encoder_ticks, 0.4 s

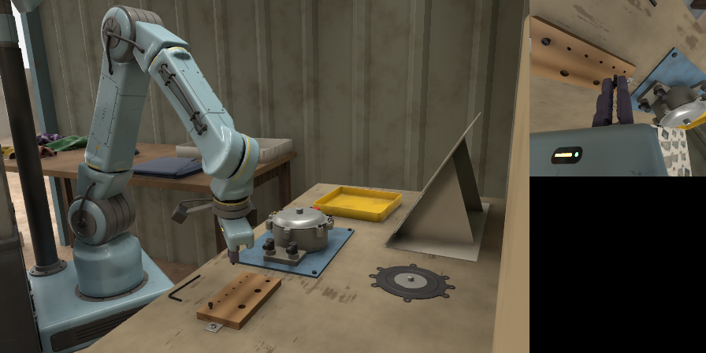R joints 52 16 -18 122 -2 61 -80, 223 -326 79, 5 19 -98, 27 94 19, 6. Torso joints 389. Base. Camera -103 -985 405, 51 83 -24, 85 -53 -4
2639,2234,1844,3436,2026,2747,1136,6,389,0,0,2048

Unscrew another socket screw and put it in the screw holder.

2746,2316,1828,3396,2060,2763,1017,0,389,0,0,2048
